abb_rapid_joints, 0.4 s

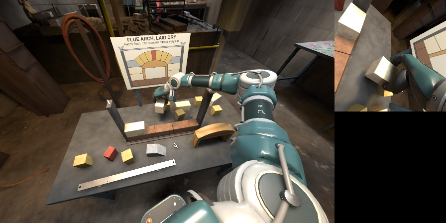R joints 89 59 -106 86 98 -35 -30, 619 -266 162, 13 -13 -98, 66 75 -1, 51, tips 15 14 125, 24 80 125, 7 80 125, -10 41 58, -22 41 53. Torso joints 685. Base. Camera 123 -43 683, 58 -32 -75, -48 -88 0
MoveAbsJ [88.8,59.0,-106.4,86.2,98.3,-35.3,-30.0], vmax, fine, tool0;
g_MoveTo 50.6;
Set_thumb [15.4,14.0,124.7];
Set_index [24.3,79.5,125.5];
Set_middle [7.3,79.7,125.4];
Set_ring [-9.9,41.0,57.6];
Set_little [-21.7,40.8,52.5];
Set_torso [684.5];
Set_base [0.0,0.0,0.0];

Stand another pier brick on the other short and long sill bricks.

MoveAbsJ [98.0,74.9,-113.2,109.2,61.5,-43.2,25.6], vmax, fine, tool0;
g_MoveTo 36.0;
Set_thumb [18.9,54.0,112.5];
Set_index [22.2,58.4,121.5];
Set_middle [6.1,58.4,119.3];
Set_ring [-9.9,42.7,55.7];
Set_little [-21.7,41.6,50.8];
